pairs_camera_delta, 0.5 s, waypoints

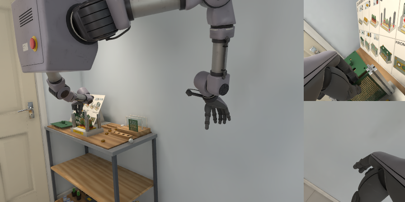R 273 103 861, 4 99 14, 65 -13 75, 96, tips 15 -12 123, 26 105 124, 5 106 125, -16 106 122, -40 102 103. L -597 103 1578, -8 97 24, 70 22 -68, 0, tips 15 -40 124, 21 -54 126, 5 -53 125, -12 -43 55, -28 -41 51. Base. Camera 453, -4 -99 -14

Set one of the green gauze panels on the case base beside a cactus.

R: position x=+0 y=+0 z=+0 | L: position x=+1 y=+1 z=+0 grip=+16 thumb thumb_x=+0 thumb_y=+9 thumb_z=+1 index index_x=+1 index_y=-10 index_z=-1 middle middle_x=+0 middle_y=-9 middle_z=+0 ring ring_x=+0 ring_y=+1 ring_z=+5 little little_x=+1 little_y=+2 little_z=+5 | base forward=+0 left=+0 turn_left=+0.0
